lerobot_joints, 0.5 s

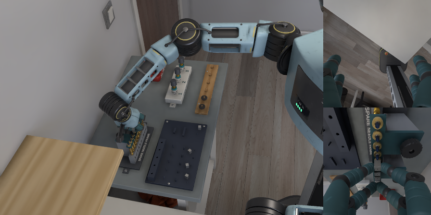R joints 96 36 -119 62 -87 92 -121, 531 -377 120, -26 -36 -90, 82 -58 0, 4, tips 19 -9 131, 19 11 131, -19 4 130, -19 -6 130. L joints 151 46 -147 109 -55 75 -52, 443 261 285, 0 0 -100, 0 -100 0, 112, tips 19 66 131, 19 -66 131, -19 -66 131, -19 66 131. Torso joints 777. Base. Camera 628 460 1072, -16 -66 -73, -93 35 -11
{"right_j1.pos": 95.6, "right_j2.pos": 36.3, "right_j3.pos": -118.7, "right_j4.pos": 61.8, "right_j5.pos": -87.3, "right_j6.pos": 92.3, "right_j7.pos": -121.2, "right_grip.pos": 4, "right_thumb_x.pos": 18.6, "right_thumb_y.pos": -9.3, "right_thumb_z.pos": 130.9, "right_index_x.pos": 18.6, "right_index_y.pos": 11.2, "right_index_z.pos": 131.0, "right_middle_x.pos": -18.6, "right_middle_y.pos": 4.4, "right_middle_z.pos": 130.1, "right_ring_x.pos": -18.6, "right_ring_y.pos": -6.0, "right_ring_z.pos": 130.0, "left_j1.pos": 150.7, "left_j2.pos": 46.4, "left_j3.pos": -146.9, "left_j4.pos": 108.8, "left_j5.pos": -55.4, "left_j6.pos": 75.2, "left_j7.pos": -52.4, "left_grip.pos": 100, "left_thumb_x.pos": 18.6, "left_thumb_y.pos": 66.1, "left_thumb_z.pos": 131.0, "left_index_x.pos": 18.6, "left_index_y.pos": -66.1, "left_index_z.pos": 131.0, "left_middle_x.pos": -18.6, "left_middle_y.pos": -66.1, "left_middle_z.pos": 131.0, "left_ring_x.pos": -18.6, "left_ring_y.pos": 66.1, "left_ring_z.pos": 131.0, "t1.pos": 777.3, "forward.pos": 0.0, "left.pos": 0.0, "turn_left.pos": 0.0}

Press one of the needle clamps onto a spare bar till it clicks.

{"right_j1.pos": 95.3, "right_j2.pos": 36.1, "right_j3.pos": -118.7, "right_j4.pos": 61.5, "right_j5.pos": -87.3, "right_j6.pos": 92.0, "right_j7.pos": -121.3, "right_grip.pos": 0, "right_thumb_x.pos": 18.5, "right_thumb_y.pos": -1.0, "right_thumb_z.pos": 128.0, "right_index_x.pos": 17.6, "right_index_y.pos": -5.1, "right_index_z.pos": 124.1, "right_middle_x.pos": -18.6, "right_middle_y.pos": -6.8, "right_middle_z.pos": 124.3, "right_ring_x.pos": -18.6, "right_ring_y.pos": 4.3, "right_ring_z.pos": 125.1, "left_j1.pos": 150.6, "left_j2.pos": 46.3, "left_j3.pos": -146.8, "left_j4.pos": 108.7, "left_j5.pos": -55.4, "left_j6.pos": 75.2, "left_j7.pos": -52.4, "left_grip.pos": 100, "left_thumb_x.pos": 18.6, "left_thumb_y.pos": 66.1, "left_thumb_z.pos": 131.0, "left_index_x.pos": 18.6, "left_index_y.pos": -66.1, "left_index_z.pos": 131.0, "left_middle_x.pos": -18.6, "left_middle_y.pos": -66.1, "left_middle_z.pos": 131.0, "left_ring_x.pos": -18.6, "left_ring_y.pos": 66.1, "left_ring_z.pos": 131.0, "t1.pos": 777.2, "forward.pos": -0.1, "left.pos": 0.0, "turn_left.pos": 0.0}
